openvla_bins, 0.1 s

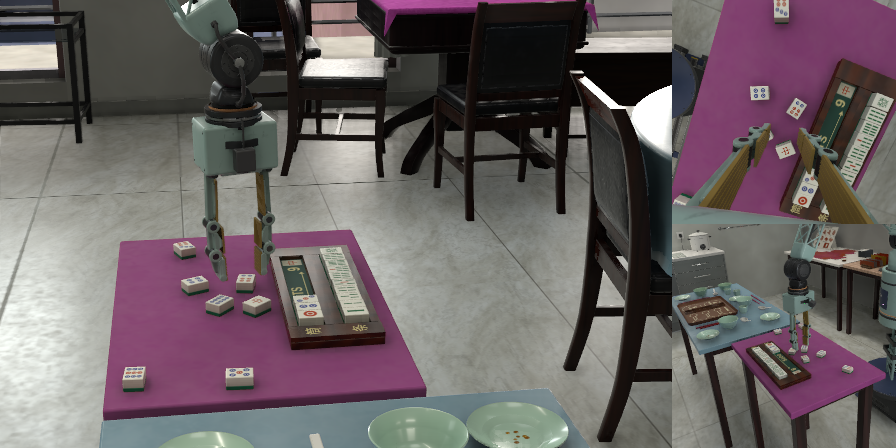R -157 61 1792, 2 94 34, 93 -14 33, 55. Base. Camera 736, 0 -94 -34

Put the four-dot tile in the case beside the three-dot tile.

114 126 136 128 121 126 79 128 128 128
